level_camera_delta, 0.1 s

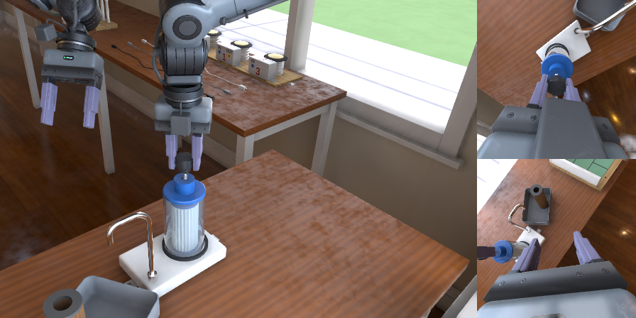R -290 367 699, -3 82 -58, -100 0 6, 66. L -74 428 675, 1 100 0, -100 1 4, 34. Base. Camera 1470, 3 53 85, 100 -6 0

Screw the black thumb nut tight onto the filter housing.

R500500500 L501504500500500500467 B500500500
